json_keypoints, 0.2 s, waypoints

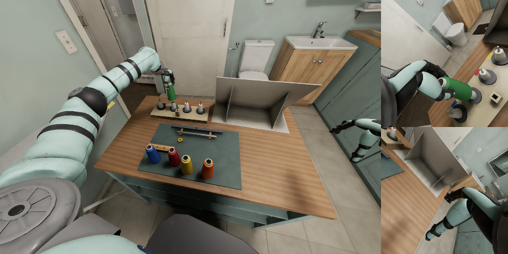R 488 -291 233, 0 0 -100, 99 15 0, 81, tips 13 -10 103, 18 89 104, 3 90 105. L 691 382 192, 0 0 -100, -100 4 0, 30, tips 13 -19 104, 18 -61 105, 4 -62 105. Base. Camera 142 30 558, 61 27 -74, 36 -93 -5
{"right": {"points": [487.4, -291.4, 353.1, 438.0, -299.2, 233.0, 537.4, -283.7, 233.2], "thumb": [12.7, -10.4, 103.3], "index": [17.8, 89.0, 104.3], "middle": [3.4, 89.6, 105.3]}, "left": {"points": [690.7, 382.3, 312.0, 665.6, 383.5, 192.0, 715.4, 381.4, 191.9], "thumb": [13.3, -19.3, 104.4], "index": [18.1, -61.0, 105.0], "middle": [3.8, -62.4, 104.9]}, "base": [0.0, 0.0, 0.000]}

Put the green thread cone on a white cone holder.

{"right": {"points": [487.5, -291.2, 353.0, 438.1, -298.9, 232.9, 537.5, -283.5, 233.1], "thumb": [12.6, -10.3, 103.3]}, "left": {"points": [690.3, 381.8, 286.2, 672.8, 382.6, 166.2, 707.5, 381.2, 166.2], "thumb": [13.7, -32.3, 101.2], "index": [17.8, -52.3, 103.3], "middle": [4.0, -57.7, 103.8]}, "base": [0.1, 0.0, 0.000]}
